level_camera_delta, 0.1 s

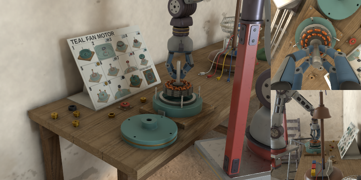R 161 380 1097, 0 100 1, -100 0 7, 9, tips 18 -12 145, 18 13 146, -18 4 145, -18 -5 145. Base. Camera 530, 0 38 93, 100 0 0

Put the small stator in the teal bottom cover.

R500515500499500500491t500538473i500449455m500452452r500547453
